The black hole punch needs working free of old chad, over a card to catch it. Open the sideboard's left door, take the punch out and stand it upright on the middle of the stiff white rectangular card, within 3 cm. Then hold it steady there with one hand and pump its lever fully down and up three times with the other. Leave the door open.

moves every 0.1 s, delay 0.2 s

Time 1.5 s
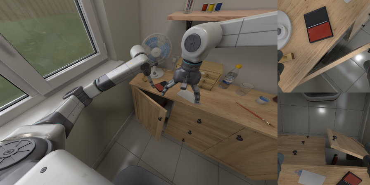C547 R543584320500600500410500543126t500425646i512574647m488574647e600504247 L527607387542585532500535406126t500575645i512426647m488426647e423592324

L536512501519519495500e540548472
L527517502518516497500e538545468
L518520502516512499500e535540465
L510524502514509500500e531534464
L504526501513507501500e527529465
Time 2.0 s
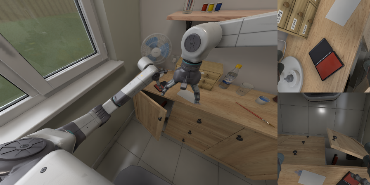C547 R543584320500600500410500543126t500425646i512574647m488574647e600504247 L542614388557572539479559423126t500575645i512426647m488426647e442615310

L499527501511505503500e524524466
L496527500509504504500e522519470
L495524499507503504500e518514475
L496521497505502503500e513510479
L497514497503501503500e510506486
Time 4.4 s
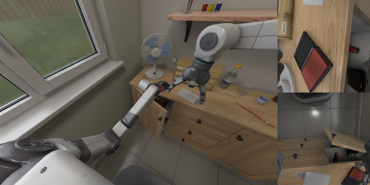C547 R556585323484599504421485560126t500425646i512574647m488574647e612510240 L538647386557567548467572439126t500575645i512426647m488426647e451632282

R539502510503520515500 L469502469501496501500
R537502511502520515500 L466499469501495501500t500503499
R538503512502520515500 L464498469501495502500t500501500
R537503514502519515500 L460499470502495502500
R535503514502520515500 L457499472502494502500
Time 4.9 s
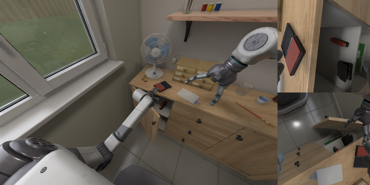C546 R577587329462591517454465582126t500425646i512574647m488574647e627522229 L522648372552567554470573438126t500575646i512426647m488426647e440638266

R533502514502520515500 L455499474502494502500
R531502513503520515500 L455498477502494502500
R530502514503520515500 L453499480502495502500
R529503515503520515500 L451499484501495502500
R527503516502519515500 L451499487501495502500
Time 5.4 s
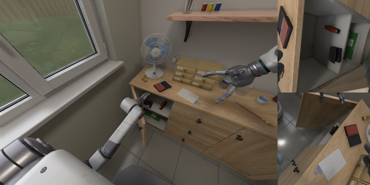C546 R594588337448577537496455589126t500425646i512574647m488574647e634533222 L499648360544566561474574438126t500575646i512426647m488426647e425639248

R526503517502519515500 L451499490502494502500
R525502518502520515500 L451499493502494502500
R523502517503520514500 L453499497501495502500
R521503516503519514500 L455499500501495502500
R519502516502518514500 L457499502502495502500
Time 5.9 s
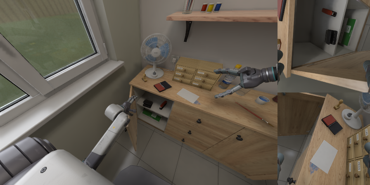C546 R608590347447561558538456581126t500425646i512574647m488574647e637542218 L475648356535566566477575438126t500575646i512426647m488426647e412634235

R514502512501514511500 L459499503502495502500e489493490
R509500508501509506500e500504501 L461499505501496501500e490494493
R503499503501504502500e500500501 L464499507501496501500e490495497
L466498508501496501500e490495500
L468499509501496502500e492497502
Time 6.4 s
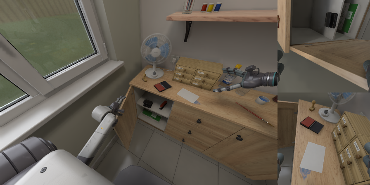C546 R615591353451552570561463570126t500425646i512574647m488574647e638546217 L454648359529565570480576438126t500575646i512426647m488426647e405630230

L471499509501497501500
L475499509501497501500
L478498508501497501500
L480498508501497501500
L483497507501498501500
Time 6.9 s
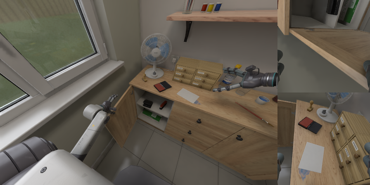C546 R615591353451551571561462570126t500425646i512574647m488574647e638546217 L441648363524565573482576438126t500575646i512426647m488426647e401628231

L497489499501498501500
L512481490
L518479487
L515484489
L508491494
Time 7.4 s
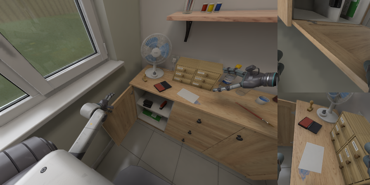C546 R615591353451551571561462570126t500425646i512574647m488574647e638546217 L440643363520564574483577438126t500575646i512426647m488426647e402629230

hold
hold
hold
hold
hold
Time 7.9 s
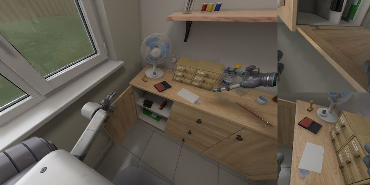C546 R615591353451551571561462570126t500425646i512574647m488574647e638546217 L443640361520564574483577438126t500575646i512426647m488426647e403629230

R499497499 L499500499
R498496499
hold
L499499500
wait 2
L506504503501501500500t500496500i500505500m500505500
L514510507502501499500t500490500i500510500m500510500
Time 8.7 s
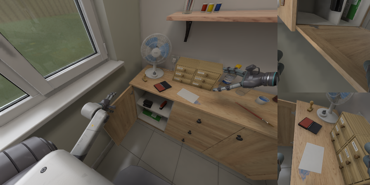C546 R615590353451551571561462570126t500425646i512574647m488574647e638546217 L443641361520564574483577438126t500575646i512426647m488426647e403629230

L527520515503502498500t500489500i500512500m500512500
L538528521505503498500t500490499i500511499m500511499
L544534526506504498500t500493499i500511500m500511500
L547536528506505498500t500494500i500511500m500511500
L546536529506505498500t500494500i500512500m500512500
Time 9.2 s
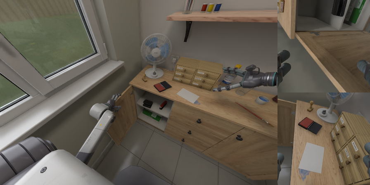C546 R615590353451551571561462570126t500425646i512574647m488574647e638546217 L458652370525559577483581444102t500561646i512442647m488442647e413634236

L545537530506505498500t500493500i500512500m500512500
L544537531506504497500t500492500i500512500m500512500
L543536532506504497500t500492500i500512500m500512500
L543537533506505497500t500491500i500512500m500512500
L540537534507505498500t500491500i500505500m500505500
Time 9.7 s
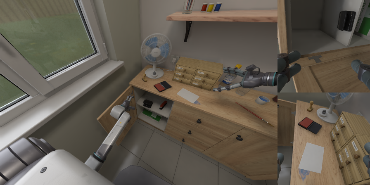C546 R615590352451551571561462570126t500425646i512574647m488574647e638546217 L482671386533549580482587454074t500551646i512460647m488460647e430640249

L539538534506504498500t500491500i500505500m500505500
L535535532506504498500t500491500
L525525524504503498500t500498500i500501500m500501500
L515516516503502499500t500493499i500507499m500507499
L506507507t500498500i500501500m500501500
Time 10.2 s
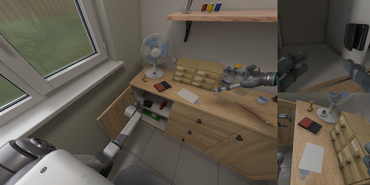C547 R615591352451551571561462570126t500425646i512574647m488574647e638546217 L501689402541540582482592465054t500539646i512467647m488467647e448638267

Lt500495500
hold
L498498500
Li500499500m500499500
hold
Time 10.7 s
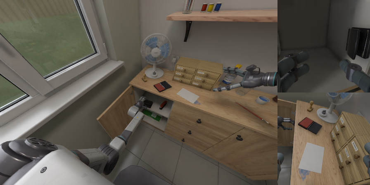C546 R615590352451551571561462570126t500425646i512574647m488574647e638546217 L503691404542539582482592466048t500534646i512469647m488469647e451637270

hold
L498498501
hold
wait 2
R498501499 L499502499
R499508500e502514503 L499509499e501508502
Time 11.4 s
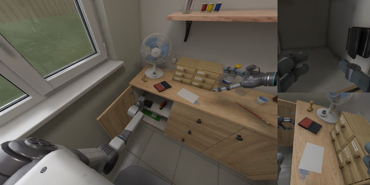C547 R615590352451551571561462570126t500425646i512574647m488574647e638546217 L503691404542539582482592466048t500534646i512468647m488468647e450637270

R499518500500500501500e504525504 L499517498499500500500e500519501
R500527500499500501500e506534504 L498527498e500528501
R499528501e506534503 L499528500e501528502
R499526500e506534503 L499527500e501528502
R498523499e506531503 L499523499e500528501
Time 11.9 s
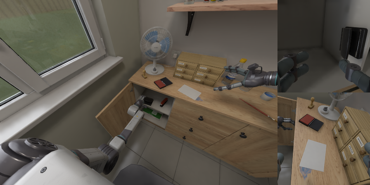C549 R612592347451552570561463570126t500425646i512574647m488574647e638547212 L499693398541540582482592465048t500533646i512468647m488468647e448635264

R499518499e506526503 L499519499e499528500
R498519499e506522503 L499519499e499528500
R498518499e505520503 L500518500e500528501
R498517499e505518503 L500518500e499528501
R499514498e505517502 L500515501e499528500
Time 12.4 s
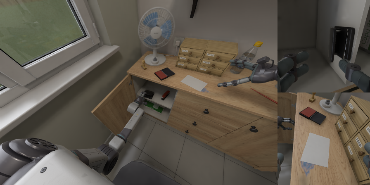C552 R608588340450551570561463570126t500425646i512574647m488574647e637545205 L495688390541540582482592465048t500533646i512468647m488468647e443634255

R498509498e505516502 L499510501e498529499
R498500498501500499500 L500501501501500499500e498520500
R498495498 L500496500
hold
L499499499
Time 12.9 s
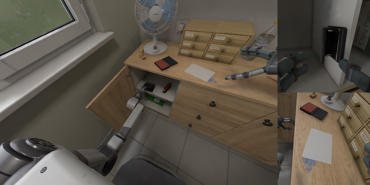C554 R604580334450551570560462570126t500425646i512574647m488574647e637540198 L492680384541539583483592465048t500533646i512468647m488468647e439635247

R499502500
Lt500498500i500501500m500501500
L502503504t500493500i500507500m500507500
R498499499 L505506510501500499500t500488500i500512500m500512500
L509510517t500494498i500505499m500505499
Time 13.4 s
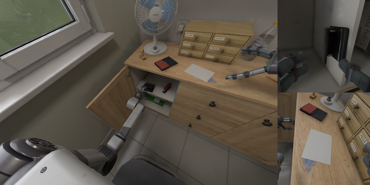C554 R604581334450551570560462570126t500425646i512574647m488574647e637540199 L492681385541539583483592465045t500531646i512470647m488470647e440635249

R499499499 L512514522502500499500t500499500i500501500m500501500
L513514524t500497500i500503500m500503500
L512513523t500490497i500508498m500508498
L510509521t500499500i500501500m500501500
L509508519t500499500i500501500m500501500
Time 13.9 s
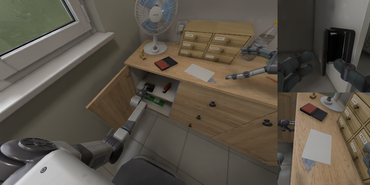C554 R604581334450551570560462570126t500425646i512574647m488574647e637540198 L498688396541536584484593468026t500522645i512479646m488479646e449632262

L507506516t500492498i500506499m500506499
L506505512500500500500t500501501i500499501m500499501
L502502507t500495499i500505499m500505499
Lt500505502i500498501m500498501
hold
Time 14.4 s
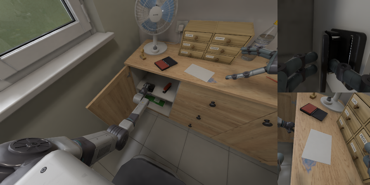C554 R604581334450551570560462570126t500425646i512574647m488574647e637540198 L502692403541536584484593468020t500518644i512481646m488481646e455627272

L499499499
hold
Lt500499500i500501500m500501500
Lt500495500i500505500m500505500
hold
Lt500495500i500505500m500505500
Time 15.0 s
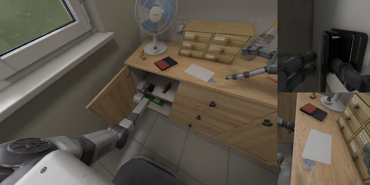C554 R604581334450551570560462570126t500425646i512574647m488574647e637540198 L502692404541536584484593468021t500519645i512482646m488482646e455627273

Lt500495500i500505500m500505500
Lt500495500i500505500m500505500
Lt500495500i500502500m500505500
Lt500495500i500499500m500499500
Lt500498499i500503499m500502499
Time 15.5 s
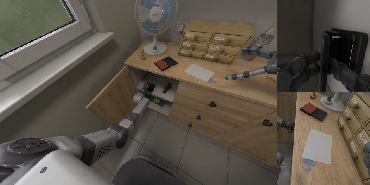C554 R604581334450551570560462570126t500425646i512574647m488574647e637540198 L502691404541536584484593468007t500512646i512487647m488488647e455627273

Lt500488494i500512495m500512495
Lt500479487i500521490m500521490
Lt500474484i500524488m500524488
hold
hold
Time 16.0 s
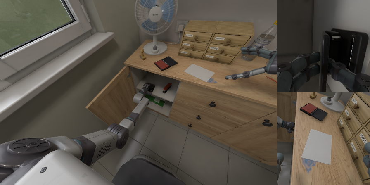C554 R604581334450551570560462570126t500425646i512574647m488574647e637540198 L502692404541536584484593468003t500509645i512489646m488489646e455627273

L498493497
R498497499 L496486494
R498497499 L491478485
L487473474501501500500
L485473459501502499500
L486475451501502499500
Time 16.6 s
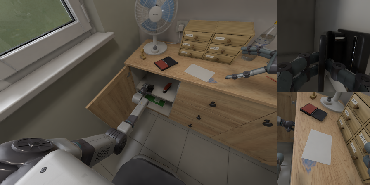C554 R604581334450551570560462570126t500425646i512574647m488574647e637540198 L499685398541537583483593467002t500508644i512489646m488489646e448631263

L487476447500502499500
L489474447501503500500
L492471447501503500500
L497468450501503500500
L504461456501503499500
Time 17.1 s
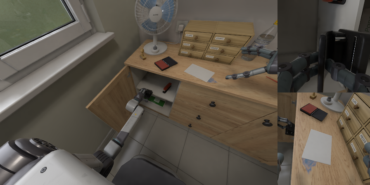C554 R604581334450551570560462570126t500425646i512574647m488574647e637540198 L493672369545537581482593468002t500508644i512489646m488489646e432635236

L510456461501503499500
L516452470501503499500t500477486m500524488
L521450476
L524447480501503500500
L525446480500503500500
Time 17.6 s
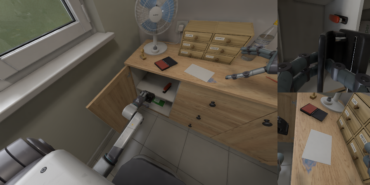C554 R604581334450551570560462570126t500425646i512574647m488574647e637540199 L499652353549536579481593469002t500508644i512489646m488489647e427633222

L524448481500503499500
L524448481500503499500
L524448481
L525447481501502500500
L525447481501503500500
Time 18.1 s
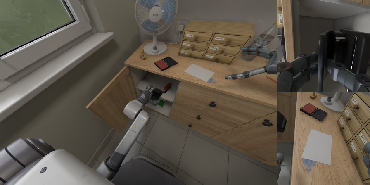C554 R604581334450551570560462570126t500425646i512574647m488574647e637540199 L512626343552537577480593470002t500508644i512489646m488489647e433633221

L524448481501503500500
L524448481500503499500e522503522
L525449481500503499500e520503531
L526447483500503499500e519503542
L529451485500504500500e522500548
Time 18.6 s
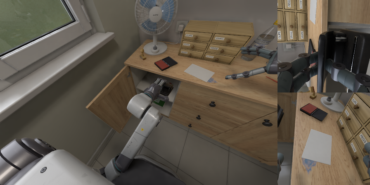C554 R604581334450551570560462570126t500425646i512574647m488574647e637540199 L526598332556536574478593471002t500508644i512489646m488489647e445634229

L534459495501505500500t500477487i500524488m500524487e522497557
L541470506501506500500e527493553
L543485519500506499500e528490542
R499499500 L543497525500506499500
R497502501499501501500 L542504529500506499500
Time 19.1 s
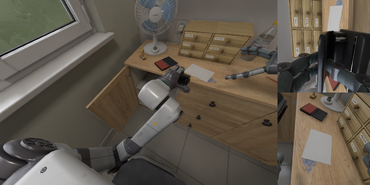C554 R604581334450551570560462570126t500425646i512574647m488574647e637540199 L546583335562536569476593473002t500508644i512489647m488489647e457632253

R495507503498502503500e498498509 L540505529500506499500
R493513507497504505500e498499513 L540506530500506499500
R492516510496505506500e497500516 L539506530501506499500
R491521510495505506500e497503518 L538508530500507500500
R491516510496505506500e496501518 L535503528501506499500
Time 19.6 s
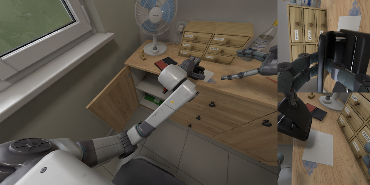C554 R602586337450551570566470569126t500425646i512574647m488574647e636539202 L566586348569537563473593475002t500508644i512489647m488489647e468625265

R492515507496504505500 L526504520500504499500t500478488i500524487
R494510506497503504500 L518502512501503499500e504489518
R497505503 L507500505e498495514
hold
R498497499500500500500
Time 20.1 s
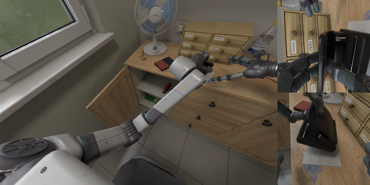C554 R599594341450551570572479566126t500425646i512574647m488574647e635540208 L579589357573536558472593478003t500509644i512489647m488489647e472619275

hold
R499498499
L499498500
L500501501
L501505501
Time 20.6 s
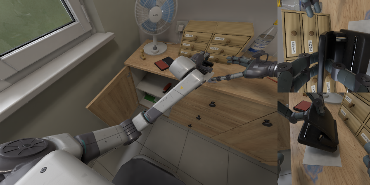C554 R600594341450551570572479566126t500425646i512574647m488574647e635540208 L579589357573536558472593478002t500509644i512489647m488489647e472619275

L503511502
L505517504
L503518503
L499517500
L496511497
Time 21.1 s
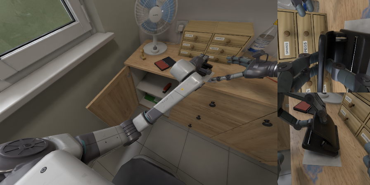C554 R599594341450551570572479566126t500425646i512574647m488574647e635540208 L581596359573536558472593478003t500509644i512489647m488489647e471620274

L495508496
L496504497
hold
hold
R497502502500501501500t500503500i500497500m500497500 L499500499499500501500t500482491i500517492m500518492
